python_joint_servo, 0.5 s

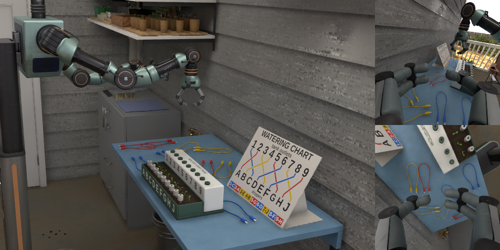R joints 55 15 58 10 -113 -156, 642 -373 324, 0 0 -100, -84 54 0, 23, tips 0 -21 129, 12 19 130, -12 19 130. L joints 35 -3 68 77 -72 20, 672 -7 391, 31 -94 -11, -94 -32 7, 28, tips 0 23 130, 12 -22 131, -12 -22 131. Torso joints 931. Base. Camera -318 -2204 842, 44 85 -28, 89 -45 2
right.servo_j([0.953, 0.266, 1.004, 0.166, -1.969, -2.727])
right.gripper.move(0.023)
right.move_thumb(0.000, -0.021, 0.129)
right.move_index(0.012, 0.019, 0.130)
right.move_middle(-0.012, 0.019, 0.130)
left.servo_j([0.616, -0.050, 1.180, 1.344, -1.265, 0.344])
left.gripper.move(0.028)
left.move_thumb(0.000, 0.023, 0.130)
left.move_index(0.012, -0.022, 0.131)
left.move_middle(-0.012, -0.022, 0.131)
torso.move(0.931)
base.move(0.000, 0.000, 0.000)

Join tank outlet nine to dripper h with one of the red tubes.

right.servo_j([0.928, 0.278, 1.060, 0.183, -1.995, -2.721])
right.move_thumb(0.000, -0.020, 0.129)
left.servo_j([0.593, -0.055, 1.230, 1.332, -1.271, 0.365])
base.move(0.091, 0.021, 0.100)
